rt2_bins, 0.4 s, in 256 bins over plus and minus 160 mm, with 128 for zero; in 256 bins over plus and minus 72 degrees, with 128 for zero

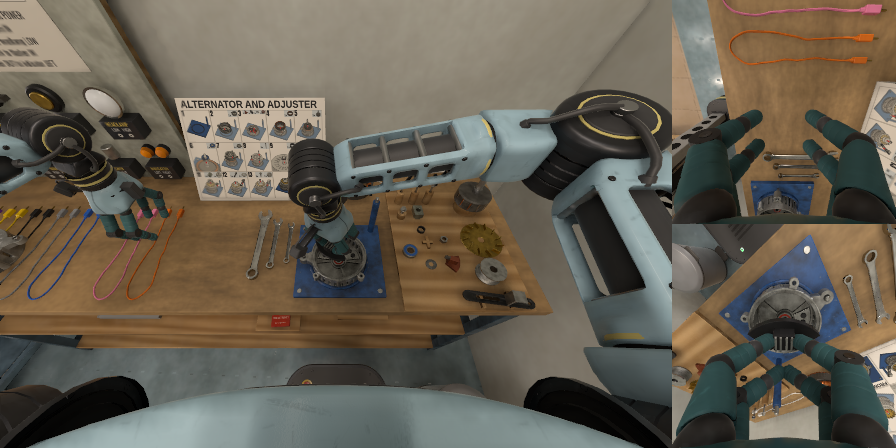R 390 6 155, 17 -12 -98, 57 82 0, 15, tips 19 -16 130, 19 16 130, -19 5 127, -19 -6 127. L 425 417 158, 0 0 -100, 100 1 0, 44, tips 19 30 131, 19 -30 131, -19 -30 131, -19 30 131. Base. Head 0 54. Camera 126 2 580, 58 0 -81, 0 -100 0

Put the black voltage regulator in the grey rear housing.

0 128 128 81 128 128 128 255 128 128 128 128 128 128 128 128 128 128 128 128 128 128 128 128 128 128 156 128 128 128 128 128 128 128 128 128 128 128 128 128 128 128 128 128
